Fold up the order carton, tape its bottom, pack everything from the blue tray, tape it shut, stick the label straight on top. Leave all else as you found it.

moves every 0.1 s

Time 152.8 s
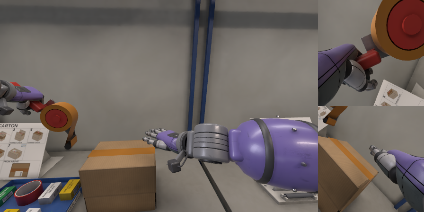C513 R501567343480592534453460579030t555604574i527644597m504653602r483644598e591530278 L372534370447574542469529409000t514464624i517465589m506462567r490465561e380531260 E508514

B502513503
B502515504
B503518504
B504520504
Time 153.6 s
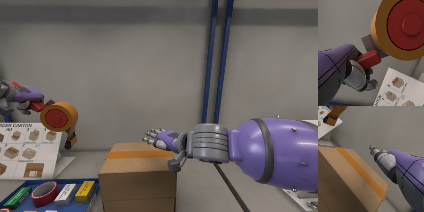C514 R501567343480592534453460579030t555604574i527644597m504653602r483644598e592530278 L372534370447574542469529409000t514464624i517465589m506462567r490465561e380531260 E508514

B505530506
B505531507
B506533507
B506535508
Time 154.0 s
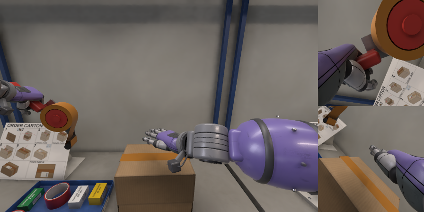C514 R501567343480592534453460579030t555604574i527644597m504653602r483644598e591530278 L372534370447574542469529409000t514464624i517465589m506462567r490465561e380531260 E508514

B506535508
B505536508
B506537508
B506539509
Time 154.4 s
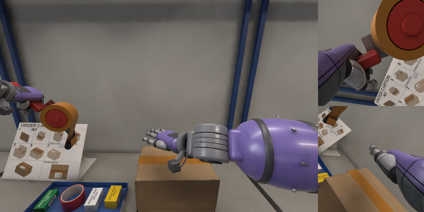C514 R501567343480592534453460579030t555604574i527644597m504653602r483644598e591530278 L372534370447574542469529409000t514464624i517465589m506462567r490465561e380531260 E508514

B506540509
B506540508
B507541509
B507540509
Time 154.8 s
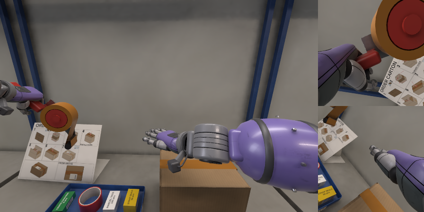C513 R501567343480592534453460579030t555604574i527644597m504653602r483644598e592530278 L372534370447574542469529409000t514464624i517465589m506462567r490465561e380531260 E508514

B507540509
B506541509
B506541509
B506540509
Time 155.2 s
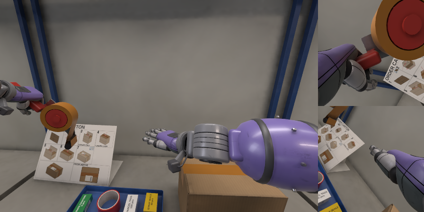C514 R501567343480592534453461579030t555604574i527644597m504653602r483644598e592530278 L372534370447574541469529409000t514464624i517465589m506462567r490465561e380531260 E508514

B507539509
B507539508
B506538508
B506537508
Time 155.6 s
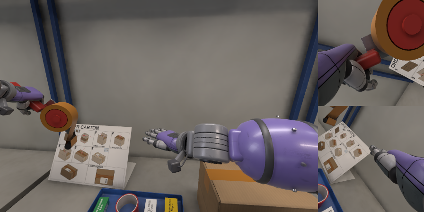C514 R501567343480592534453461579030t555604574i527644597m504653602r483644598e592530277 L372534370447574541469529409000t514464624i517465589m506462567r490465561e380531260 E508514

B506536508
B505535508
B505533508
B505532507
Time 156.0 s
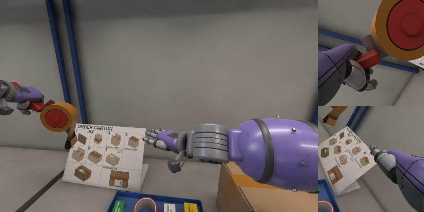C514 R501567343480592534453461579030t555604574i527644597m504653602r483644598e592530278 L372534370447574541469529409000t514464624i517465589m506462567r490465561e380531260 E508514

B505530506
B505528506
B505527506
B504525506
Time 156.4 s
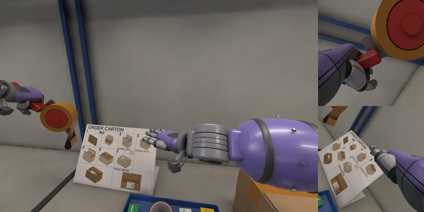C514 R501567343480592534453461579030t555604574i527644597m504653602r483644598e592530278 L372534370447574542469529409000t514464624i517465589m506462567r490465561e380531260 E508514

B504523505
B503521504
B503518504
B503516504
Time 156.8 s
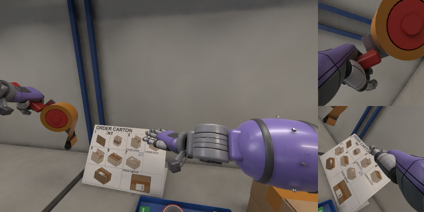C514 R501567343480592534453461579030t555604574i527644597m504653602r483644598e592530278 L372534370447574542469529409000t514464624i517465589m506462567r490465561e380531260 E508514

B502514503
B502512503
B501509502
B501507501
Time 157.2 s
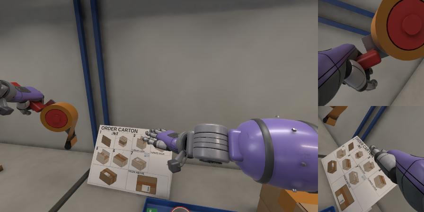C514 R501567343480592534453461579030t555604574i527644597m504653602r483644598e592530278 L372534370447574541469529409000t514464624i517465589m506462567r490465561e380531260 E508514

B501504501
hold
hold
hold
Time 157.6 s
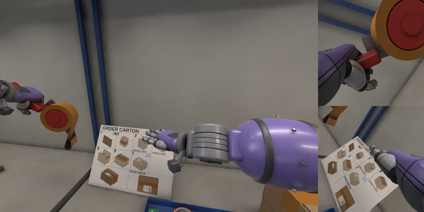C514 R501567343480592534453461579030t555604574i527644597m504653602r483644598e592530278 L372534370447574541469529409000t514464624i517465589m506462567r490465561e380531260 E508514

hold
hold
E499501
E488517
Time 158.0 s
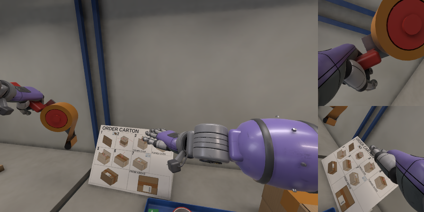C514 R501567343480592534453461579030t555604574i527644597m504653602r483644598e592530278 L372534370447574541469529409000t514464624i517465589m506462567r490465561e380531260 E508514

E469544
E449572
E440583
E447572
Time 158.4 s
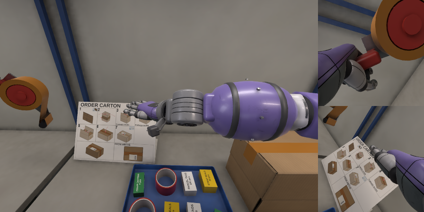C527 R481562343475592530441460570030t555604574i527644597m504653602r483644598e582524293 L350529348441574532485529405000t514464624i517465589m506462567r490465561e376526241 E499528

hold
hold
hold
hold
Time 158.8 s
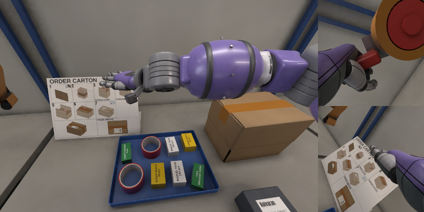C536 R469559342471592527433460563030t555604574i527644597m504653602r483644598e574521303 L338525332438574525495529404000t514464624i517465589m506462567r490465561e375523228 E492537

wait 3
Rt502499501
Rt520484507i498498502m500498502
Rt530454522i496493506m500491505r501497502
Rt514421535i495491506m500485505r503495503
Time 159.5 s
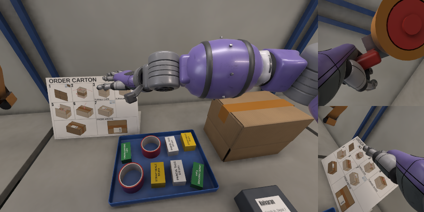C536 R468559342471592527433460563043t575586583i525639602m504649605r483643599e574521303 L338525331438574525495529404000t514464624i517465589m506462567r490465561e375523228 E492537

Rt474402534i496491505m500482503r504490505
Rt434406511i498494502m499490500r504490504
Rt441440496m499494500
Rt466470488i500499500
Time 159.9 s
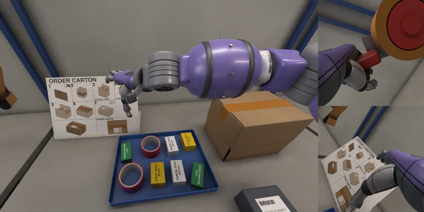C536 R468559342471592527433460563096t527474613i521630607m504632608r488631604e574521303 L338525331438574525495529404000t514464624i517465589m506462567r490465561e375523228 E492537

Rt493489493m500498500
Rt497497496
Rt496500498
R503494501502502501500t497504503i500495504m500495504r500495504 L509502501500499496500
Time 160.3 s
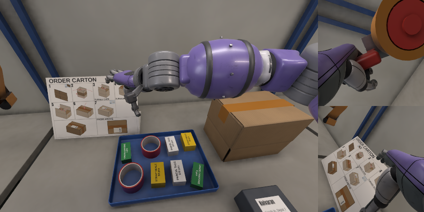C536 R468559342471592527433460563096t516464607i521630607m504630608r488631604e574521303 L338525331438574525495529404000t514464624i517465589m506462567r490465561e375523228 E492537

R510479503508506503500t499505504r500495505 L531509503498497490500
R517467505513510504500t500504504i500495504m500495504r500495504 L551514505497495484500
R520463506514512505500t500501501i500499500m501500500 L557516506497495483500
R519463507514512505500t501510506i500494503m500497501r500499501e508492495 L556518507497495482500
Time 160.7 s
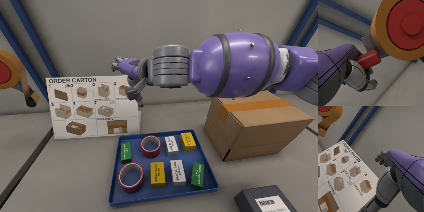C536 R474547344471585545444447564096t515468611i521624611m504625612r488625609e578520302 L356531333450584519506525403000t514464624i517465589m506463567r490465561e376522231 E492537

R518462507514512505500t500501501i500500501m500499501e507490495 L556519506497494481500
R515468505512510504500t500506503i500497502m500497501e505491496 L557518506497494481500
R509483503507505502500t500495497i500502499m500501500e502496498 L557518506496494482500
Rt500497498m500501500 L556518506496495482500e506494518
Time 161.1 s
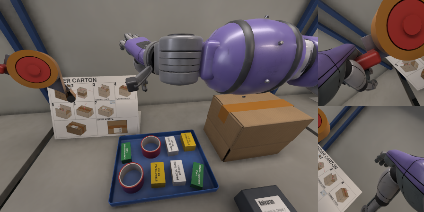C536 R480534347474574562456434561096t515473614i521621613m504623613r488625610e580517300 L381540335471595511520517403000t514464624i517465589m506463567r490465561e378521238 E492537

L554518506497495482500
L555517506497494482500
L556519506497494482500
L557519507497494481500
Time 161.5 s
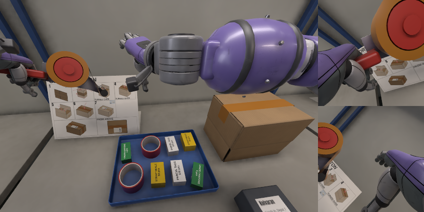C536 R480534347474574562455434561096t515470612i521623612m504624613r488625610e580517300 L405549338494600504530506405000t514464624i517465589m506463567r490465561e381519247 E492537

R500500500 L555519506497495481500e510500521
L555519506497495482500e510500521
L554519505498494483500e511503521
L555519505498494482500e513506523
